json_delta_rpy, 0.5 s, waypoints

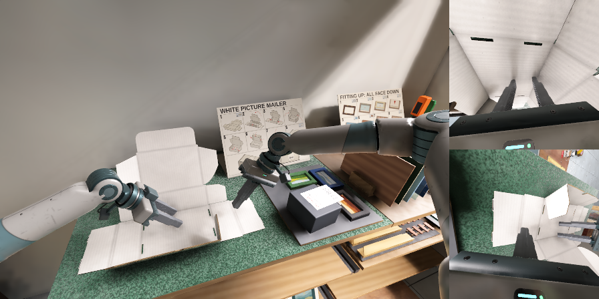R 602 -209 41, 3 53 -85, 3 85 53, 0. L 623 0 19, 14 -57 -81, 97 23 0, 45. Base. Camera 137 -26 574, 81 -24 -53, -29 -96 0

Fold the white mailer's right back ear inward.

{"right": {"position": {"x": 86.7, "y": -17.8, "z": -8.4}, "rotation": {"roll": 9.5, "pitch": 14.3, "yaw": 5.8}}, "left": {"position": {"x": -0.5, "y": -0.3, "z": -17.0}, "rotation": {"roll": 1.1, "pitch": 0.6, "yaw": 0.3}}, "base": {"forward": -0.1, "left": -0.1, "turn_left": 0.0}}
